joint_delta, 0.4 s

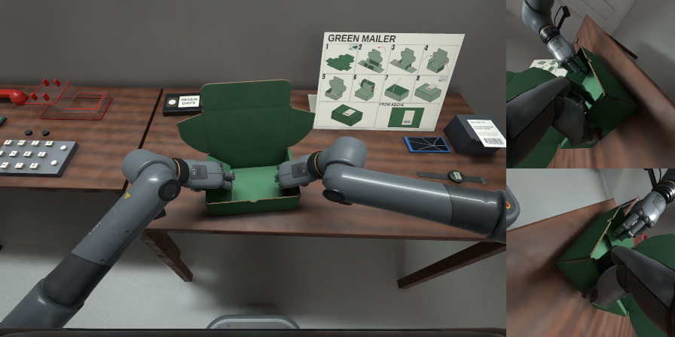R joints 36 62 -67 118 53 -37 -38, 506 -108 35, 45 -8 -89, -8 99 -12, 5, tips 16 33 123, 24 55 123, 6 54 124, -14 43 56. L joints 0 33 -26 122 46 -61 -53, 483 107 54, 39 -2 -92, -13 99 -7, 45, tips 17 -18 123, 27 -82 125, 6 -77 125, -13 -41 66. Torso joints 673. Base. Head 0 54. Camera 121 0 638, 58 0 -81, 0 -100 0

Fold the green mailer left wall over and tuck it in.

R498496496493505502498495t504515495i500498500m500495498r500500501 L485505496506473517488495t500495500i500500499m500501500r500500500 B500500500 E500500
